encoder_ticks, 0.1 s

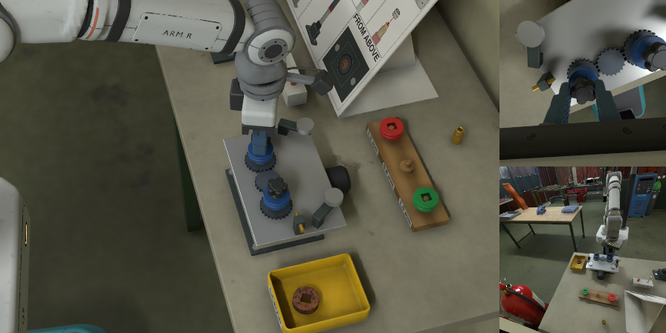R joints -11 21 95 0 64 -155, 577 102 122, 0 0 -100, -24 -97 0, 29. Torso joints 427. Camera 457 -642 1072, 8 59 -81, 99 -14 0
1920,2289,3132,2047,2774,287,29,427

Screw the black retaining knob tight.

1920,2289,3132,2048,2774,547,20,427
